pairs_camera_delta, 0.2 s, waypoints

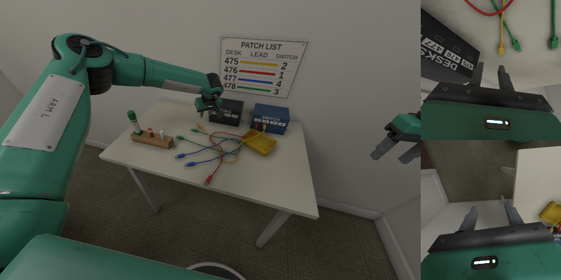R 493 46 424, 0 73 69, -98 -13 13, 60. L -24 -130 774, -15 35 92, -94 25 -25, 32. Camera 532, 0 -72 -69

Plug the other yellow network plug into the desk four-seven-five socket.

R: position x=+0 y=+0 z=+0 | L: position x=-16 y=+12 z=+17 rotation rx=+0.4 ry=-2.6 rz=-1.7
